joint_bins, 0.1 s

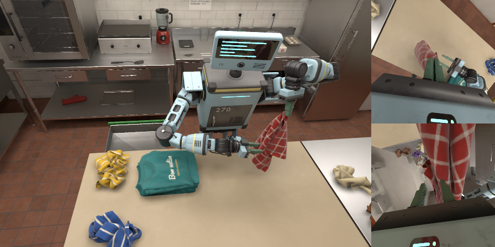R joints 81 35 -75 111 117 -27 -46, 418 64 1113, -1 98 -21, -100 -1 -1, 36. L joints 152 38 -94 105 -64 98 87, 402 164 1334, 32 1 -95, 32 -94 10, 2. Torso joints 489. Base. Camera 1179 -435 2004, -74 10 -67, 11 99 3

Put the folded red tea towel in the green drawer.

132 125 123 127 127 132 130 76 128 128 128 128 128 128 128 0 128 128 128 128
